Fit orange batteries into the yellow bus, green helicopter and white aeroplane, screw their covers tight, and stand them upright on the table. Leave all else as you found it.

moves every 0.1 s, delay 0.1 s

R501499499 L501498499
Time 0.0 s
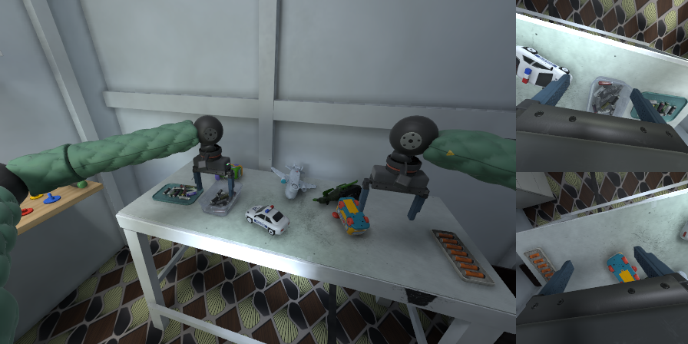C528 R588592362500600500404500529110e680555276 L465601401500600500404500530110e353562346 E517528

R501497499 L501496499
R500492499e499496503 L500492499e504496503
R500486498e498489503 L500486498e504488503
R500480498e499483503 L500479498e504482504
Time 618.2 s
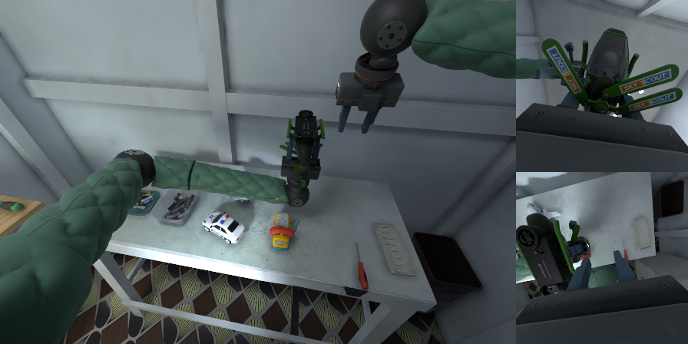C540 R562566362508595529598497482042e671526295 L533570372500400500401500516057e411594366 E509539

R525553495511500498500e525534473
R524554495512500498500e522534473
R524553494512500499500e521536471
R525555494512500499500e519536470
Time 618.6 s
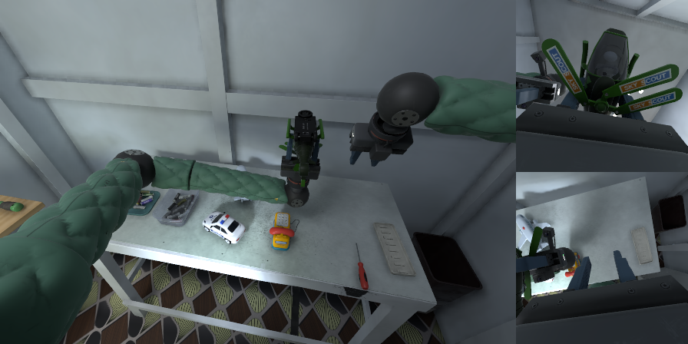C540 R574590360510589544598498481042e682541281 L533570372499400500401501516057e411594366 E509539

R525555494512500498500
R523554494512500498500
R522555492513500499500
R518552489516500498500
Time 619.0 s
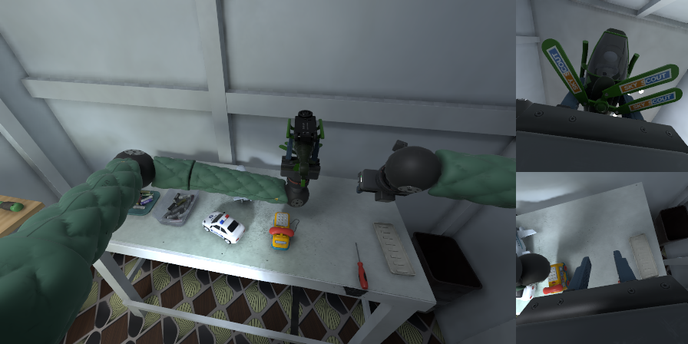C540 R585614358512579560598499481042e688556267 L533570372500400500401500516057e411594366 E509539

R513551484519500497500
R507546480521500496500e504533480
R502540478521500496500e500532487
R498536476522500495500
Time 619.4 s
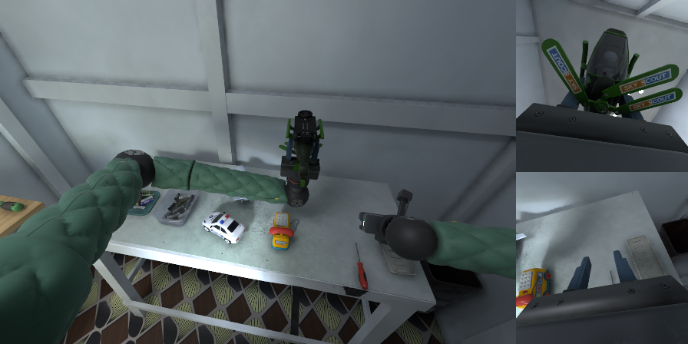C540 R589636350516558580598500481042e691571257 L533570372499400500401500516057e411594366 E509539

R496532475523500495500
R494531474523500496500
R493532472524500495500
R493531471525500495500
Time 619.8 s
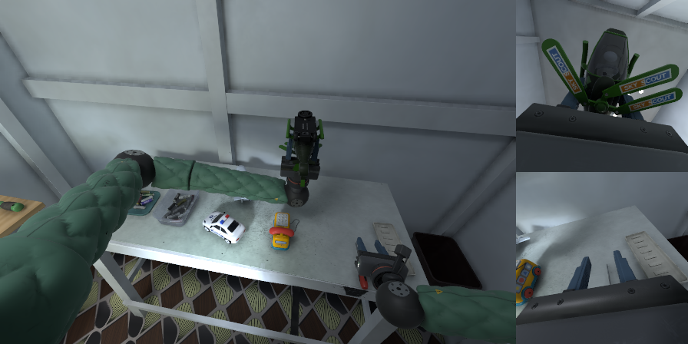C540 R587650339519528594598500480042e688588255 L533570372500400500401500516057e411594366 E509539

R493528472523499495500e487538506
R494522477518499496500e488529508
R496512487511500498500
hold
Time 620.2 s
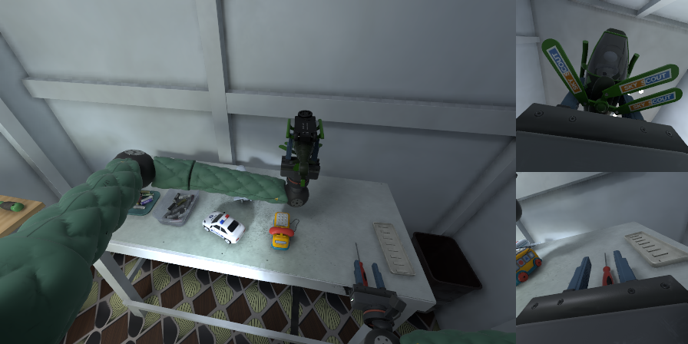C540 R585660329519501598598500481042e684601257 L533570373499400500401501516057e411594366 E509539

R498499499
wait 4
R499499500
hold
R499498500
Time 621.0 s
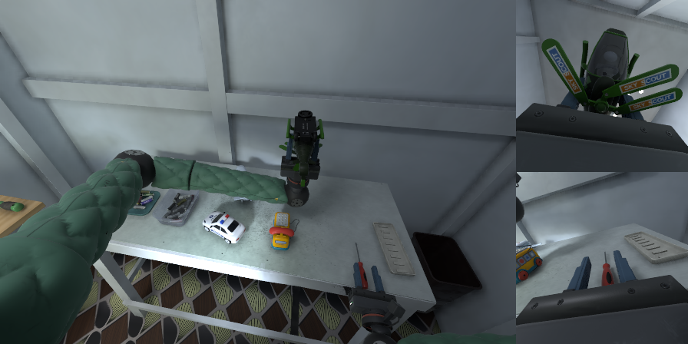C540 R585661329519501598598500481042e683602257 L533570373499400500401501516057e411594366 E509539

hold
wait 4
R500509499501500500500
R501519499501499500500
R500520500
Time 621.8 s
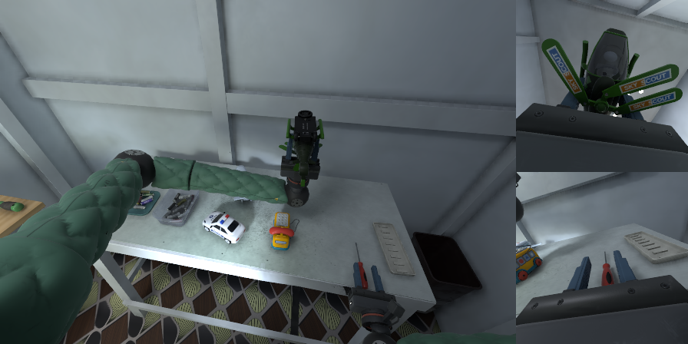C540 R585664329519500598598500481042e683604257 L533570373499400500401501516057e411594367 E509539

R500515500
R499508499
hold
hold
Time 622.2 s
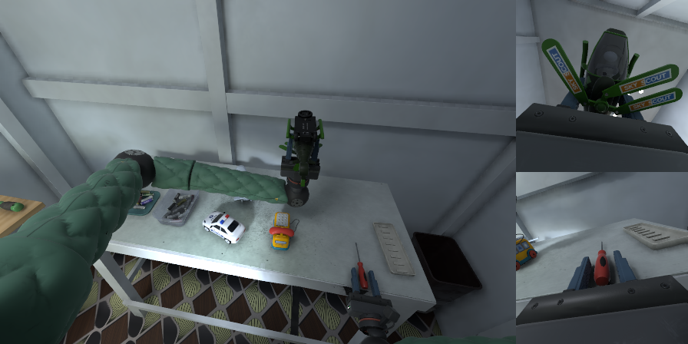C540 R586669329519500598598500481042e682606258 L533570372499400500401500516057e411594366 E509539

R499498499500500499460
R499499499500500499460e499498505
R499499500500500500460
R499498500500500500475
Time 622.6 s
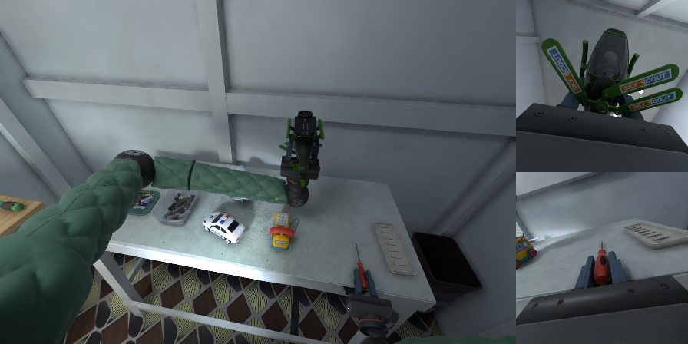C540 R586670330519500598598500481022e681605259 L533570373499400500401501516057e411594366 E509539

hold
hold
hold
R499499499
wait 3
R500485504
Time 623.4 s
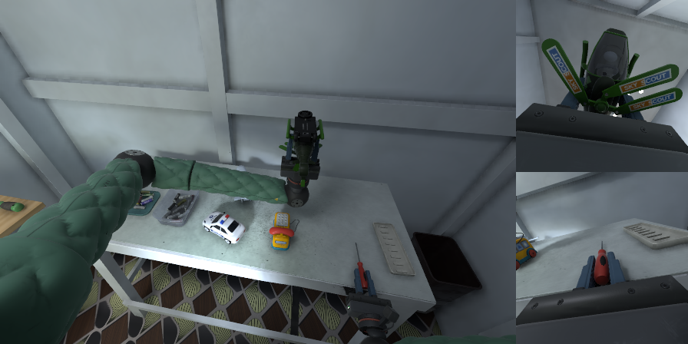C540 R586670330519500598598500481022e681605258 L533570372499400500401501516057e411594366 E509539

R501470510
R502458517497500501500e511474498
R504451522492500502500e513465497
R504451527485500502500e514459496
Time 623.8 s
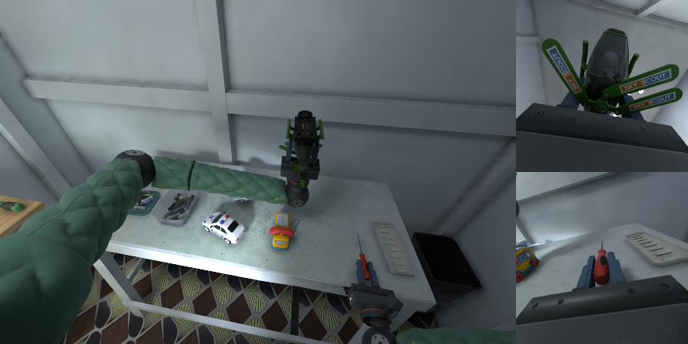C540 R587656335519504598598500481022e686595257 L533570372499400500401500516057e411594367 E509539

R505454530480500503500e514455496
R505460529478500504500e510458499
R504463527477500505500e508460501
R503465525477500505500e504462506
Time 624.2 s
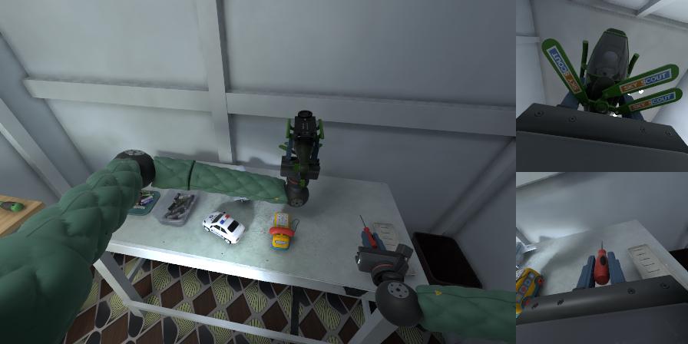C540 R589638348518533593598499481022e691577255 L533570372499400500401501516057e411594366 E509539

R502465523478500504500e501463511
R500462523478499503500
R496458521478498502500
R493452519478497501500
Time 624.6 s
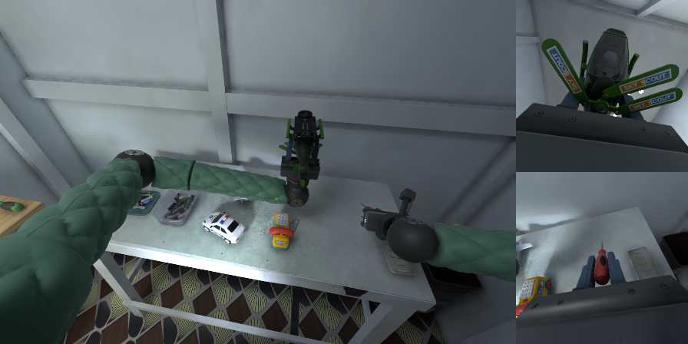C540 R590623359514562577598499483022e691561260 L533570372499400500401501516057e411594366 E509539

R487447515480495501500
R482444511483493500500e489463527
R478441507485492498500
R476441504487491497500
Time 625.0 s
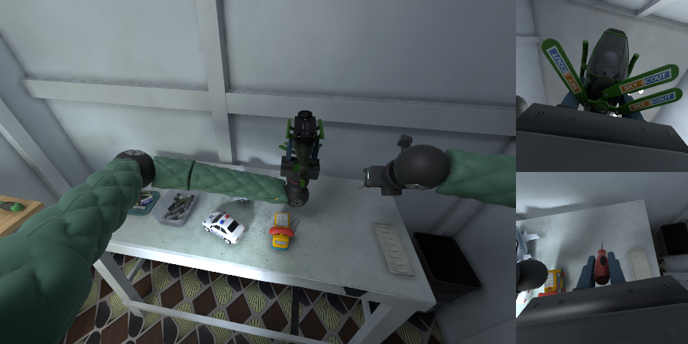C540 R584600365508581559600495492022e687545271 L533570372499400500401501516057e411594366 E509539

R475441503488491497500
R474440504488490497500e481465530
R474441504488490498500e479465529
R475440503488491498500
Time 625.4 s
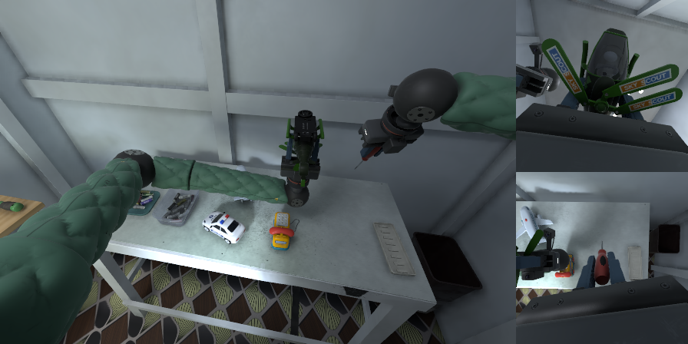C540 R574575367505590544599491508022e679529282 L533570372499400500401501516057e411594366 E509539

R475441503489491497500
R475441503489491497500e474470529
R473443503489490497500e470469530
R469446505489490497500e465470533
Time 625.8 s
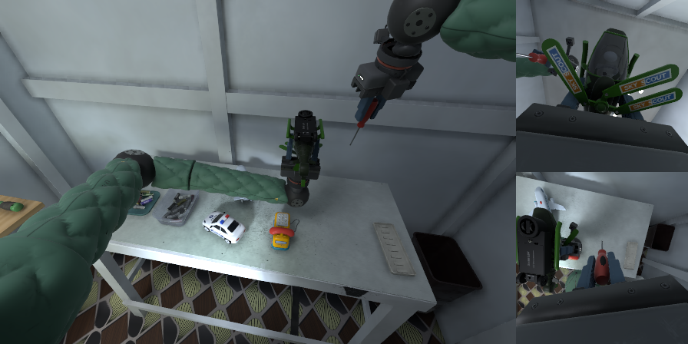C540 R564549369503596528597490523022e668514293 L533570372499400500401501516057e411594366 E509539

R460453507488490497500e458473539
R451462510488491497500e450476544
R446471512489491497500e445480546
R445476512490491497500e445484543
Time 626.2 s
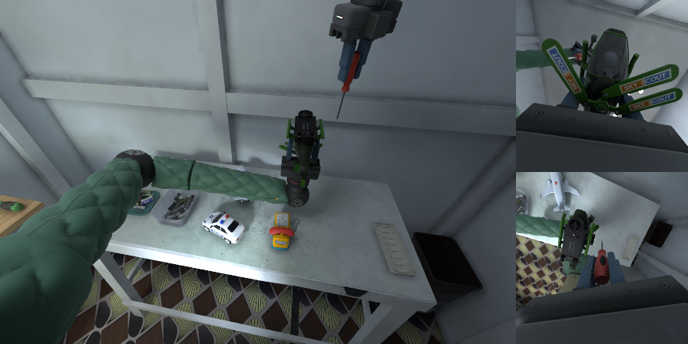C540 R546531373505599511592491539022e648502310 L533570372499400500401501516057e411594366 E509539

R457489509492492498500e455494535
R475508505495495499500e475506523
R492516501
R500509499
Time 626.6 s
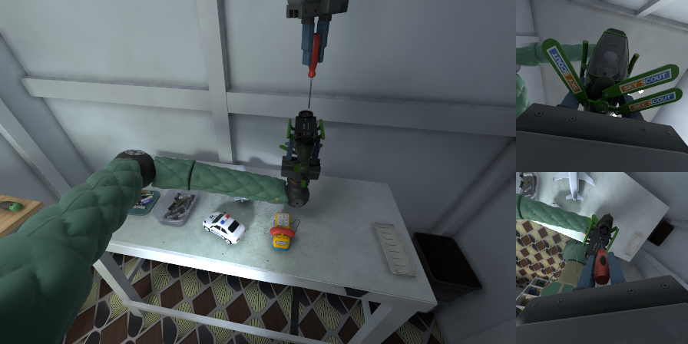C540 R531530376507600501587493548022e637500319 L534570372499400500401501516057e412594365 E509539

hold
hold
hold
hold
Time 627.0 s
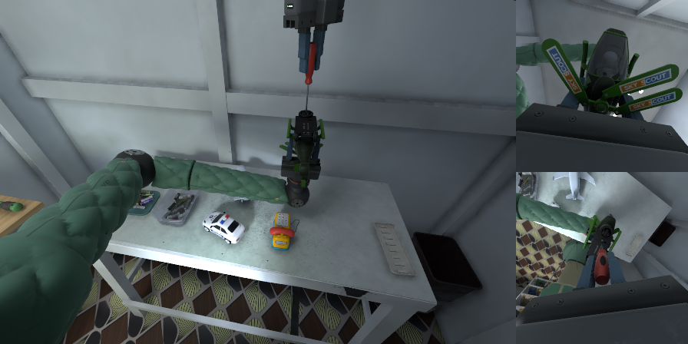C540 R531531377507600501587494548022e637501319 L533570372499400500401501516057e411594366 E509539

hold
hold
hold
hold
hold
